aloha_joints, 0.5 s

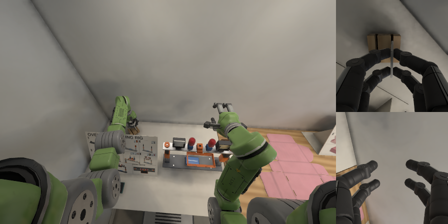R joints -1 -16 31 148 133 128 133, 458 -196 1250, 87 -1 -50, 50 2 87, 45, tips 18 -31 147, 18 31 147, -18 31 147, -18 -30 147. L joints 13 22 42 20 152 99 -93, 605 308 890, 3 -3 -100, 65 -76 4, 0, tips 18 7 146, 18 -7 146, -18 -7 147, -18 7 147. Torso joints 825. Base. Camera 110 6 1666, 63 4 -77, 7 -100 0
[0.224, 0.382, 0.730, 0.349, 2.649, 1.727, -1.624, 0.00, 0.018, 0.007, 0.146, 0.018, -0.007, 0.146, -0.018, -0.007, 0.147, -0.018, 0.007, 0.147, -0.015, -0.280, 0.539, 2.577, 2.319, 2.241, 2.321, 0.36, 0.018, -0.031, 0.147, 0.018, 0.031, 0.147, -0.018, 0.031, 0.147, -0.018, -0.030, 0.147, 0.825, 0.000, 0.000, 0.000]

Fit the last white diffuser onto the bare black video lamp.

[0.224, 0.355, 0.809, 0.354, 2.612, 1.807, -1.659, 0.00, 0.018, -0.016, 0.132, 0.018, 0.026, 0.124, -0.018, 0.029, 0.122, -0.018, -0.029, 0.122, -0.015, -0.279, 0.539, 2.576, 2.319, 2.241, 2.321, 0.36, 0.019, -0.030, 0.147, 0.018, 0.031, 0.147, -0.018, 0.031, 0.147, -0.018, -0.030, 0.147, 0.825, 0.000, 0.000, 0.000]
